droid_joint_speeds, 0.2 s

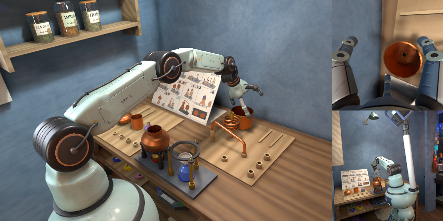R joints 91 71 42 -11 40 -143, -109 -816 903, -26 -46 -85, 42 74 -53, 142, tips 0 -79 147, 68 40 146, -68 40 147. Torso joints 274. Base. Camera -579 149 1472, 64 -59 -49, -71 -70 -8

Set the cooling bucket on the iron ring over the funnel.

[-0.01, 0.03, 0.01, -0.01, -0.04, 0.02, 0.01, 0.000, 0.000, 0.000, 0.000, 0.000, 0.000, 0.000, 0.000, 0.000, 0.000, 0.000, 0.000, 0.00]
